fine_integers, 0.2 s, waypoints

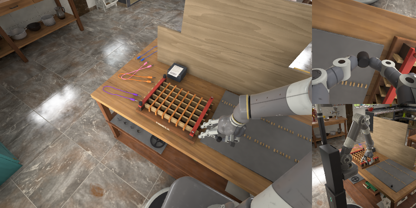R 442 61 148, 0 5 -100, -13 99 5, 17, tips 0 -23 176, 30 95 176, 0 18 178, -30 95 176. Base. Camera 4 192 872, 52 29 -81, 48 -88 0
44190,6137,14796,1992,-31341,-722,1748,0,-2273,17550,3034,9495,17587,0,1805,17772,-3034,9480,17617,0,0,0

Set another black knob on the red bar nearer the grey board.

44194,15319,14773,4739,-30912,-860,336,0,-619,16961,3034,9485,17595,0,-795,16654,-3034,9439,17635,70,0,6
